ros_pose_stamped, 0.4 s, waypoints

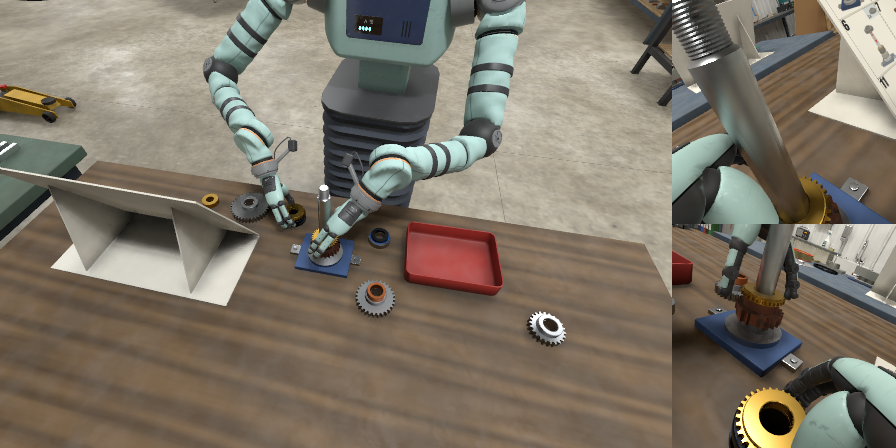R 439 -135 16, -11 41 -91, 97 26 0, 51, tips 12 7 105, 18 71 105, 3 71 105. L 527 -20 74, -11 -41 -91, -97 26 0, 81, tips 13 10 103, 18 -88 104, 4 -89 105. Base. Camera 950 115 625, -63 -17 -76, -27 96 1
right_pose: {position: {x: 0.4388, y: -0.1347, z: 0.0164}, orientation: {x: -0.594, y: -0.775, z: -0.131, w: 0.170}}
right_gripper: {position: 0.0509}
right_thumb: {thumb_x: 0.0120, thumb_y: 0.0075, thumb_z: 0.1047}
right_index: {index_x: 0.0175, index_y: 0.0714, index_z: 0.1054}
right_middle: {middle_x: 0.0031, middle_y: 0.0705, middle_z: 0.1051}
left_pose: {position: {x: 0.5273, y: -0.0196, z: 0.0737}, orientation: {x: 0.595, y: -0.775, z: 0.130, w: 0.172}}
left_gripper: {position: 0.0806}
left_thumb: {thumb_x: 0.0130, thumb_y: 0.0101, thumb_z: 0.1034}
left_index: {index_x: 0.0179, index_y: -0.0885, index_z: 0.1039}
left_middle: {middle_x: 0.0039, middle_y: -0.0889, middle_z: 0.1052}
base: {forward: 0.0000, left: 0.0000, turn_left: 0.000}

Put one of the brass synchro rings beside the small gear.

right_pose: {position: {x: 0.4381, y: -0.1341, z: 0.0160}, orientation: {x: -0.594, y: -0.775, z: -0.130, w: 0.172}}
right_gripper: {position: 0.0547}
right_thumb: {thumb_x: 0.0122, thumb_y: 0.0050, thumb_z: 0.1047}
right_index: {index_x: 0.0173, index_y: 0.0742, index_z: 0.1055}
right_middle: {middle_x: 0.0028, middle_y: 0.0728, middle_z: 0.1053}
left_pose: {position: {x: 0.5273, y: -0.0195, z: 0.0737}, orientation: {x: 0.595, y: -0.775, z: 0.131, w: 0.172}}
left_gripper: {position: 0.0500}
left_thumb: {thumb_x: 0.0131, thumb_y: -0.0082, thumb_z: 0.1043}
left_index: {index_x: 0.0179, index_y: -0.0659, index_z: 0.1051}
left_middle: {middle_x: 0.0030, middle_y: -0.0706, middle_z: 0.1052}
base: {forward: -0.0001, left: 0.0001, turn_left: 0.000}
